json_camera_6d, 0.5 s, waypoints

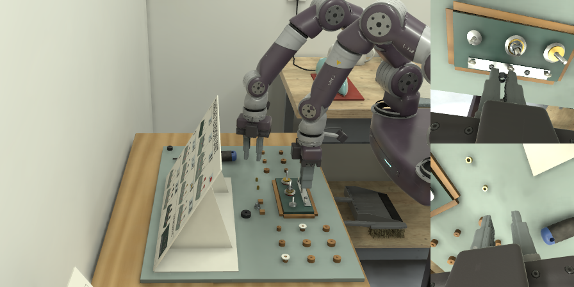R 112 34 1520, 0 90 44, -97 -11 22, 26. L 247 105 1393, -1 89 45, -1 -45 89, 11. Base. Camera 781, 0 -90 -44
{"right": {"position": [0.112, 0.034, 1.520], "rotation": [-0.247, 0.425, -0.871, -0.969, -0.112, 0.220], "gripper": 0.026}, "left": {"position": [0.247, 0.105, 1.393], "rotation": [-1.000, -0.001, -0.013, -0.011, -0.454, 0.891], "gripper": 0.011}, "base": [0.000, 0.000, 0.000]}

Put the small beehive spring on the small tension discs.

{"right": {"position": [0.112, 0.034, 1.520], "rotation": [-0.247, 0.426, -0.870, -0.969, -0.112, 0.220], "gripper": 0.026}, "left": {"position": [0.209, 0.112, 1.345], "rotation": [-1.000, -0.001, -0.021, -0.018, -0.441, 0.897], "gripper": 0.008}, "base": [0.000, 0.000, 0.000]}
